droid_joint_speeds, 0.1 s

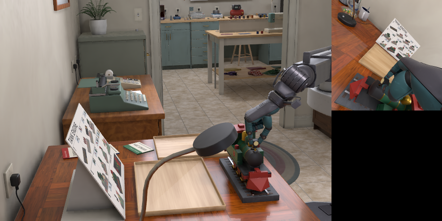R joints -46 93 226 -36 -77 61, 645 468 180, 2 -7 -100, 97 -23 3, 0, tips 12 37 120, 16 63 122, 7 33 70, -8 29 64, -17 31 56. Torso joints 586. Base. Camera 1218 1713 659, -21 -94 -26, -97 23 -3

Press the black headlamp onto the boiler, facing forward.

[-0.01, -0.02, -0.022, -0.06, 0.08, 0.08, 1.00, 0.000, 0.000, 0.000, 0.000, 0.000, 0.000, 0.000, 0.000, 0.000, 0.000, 0.000, 0.000, 0.000, 0.000, 0.000, 0.000, 0.000, 0.000, 0.00]
